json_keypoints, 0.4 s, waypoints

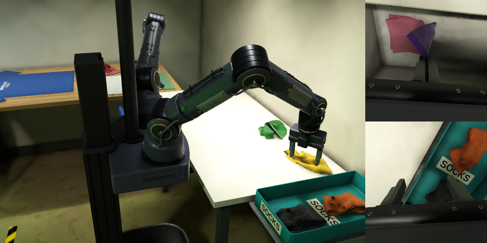R 541 -304 952, 14 10 -98, 57 -82 0, 79. L 134 575 802, 0 0 -100, 0 -100 0, 3. Base. Camera -147 -1109 1568, 25 86 -44, 96 -28 1
{"right": {"points": [523.2, -315.8, 1070.4, 512.0, -263.6, 952.0, 569.1, -344.9, 952.5]}, "left": {"points": [133.7, 574.8, 921.6, 133.7, 563.2, 801.7, 133.8, 586.1, 801.6]}, "base": [0.0, 0.0, 0.000]}

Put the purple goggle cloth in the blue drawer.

{"right": {"points": [523.3, -315.6, 1070.4, 512.2, -263.5, 951.9, 569.2, -344.8, 952.4]}, "left": {"points": [132.7, 552.0, 849.2, 132.7, 555.1, 728.5, 132.6, 580.1, 731.8]}, "base": [0.0, -0.2, 0.000]}
